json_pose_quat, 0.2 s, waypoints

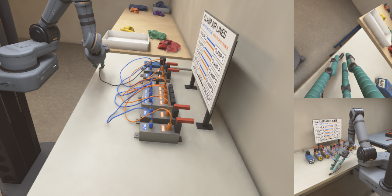R 342 282 868, -7 70 -71, -5 71 71, 28. Base. Camera 603 -795 1362, 3 84 -54, 100 2 10
{"arm": {"position": [0.342, 0.282, 0.868], "rotation": [0.024, 0.035, -0.924, -0.381], "gripper": 0.028}, "base": [0.000, 0.000, 0.000]}

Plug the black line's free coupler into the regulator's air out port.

{"arm": {"position": [0.340, 0.299, 0.852], "rotation": [0.019, 0.023, -0.924, -0.381]}}
